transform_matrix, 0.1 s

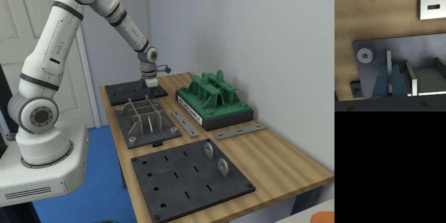R 462 285 42, 0 0 -100, 14 -99 0, 6. Base. Camera 337 -709 527, 17 86 -48, 98 -22 -3
matrix: 0.991 0.136 0.002 0.462 0.136 -0.991 -0.001 0.285 0.001 0.001 -1.000 0.042; gripper: 0.006
base: 0.000 0.000 0.000

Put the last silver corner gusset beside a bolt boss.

matrix: 0.991 0.136 0.001 0.461 0.136 -0.991 -0.001 0.285 0.001 0.002 -1.000 0.035; gripper: 0.000
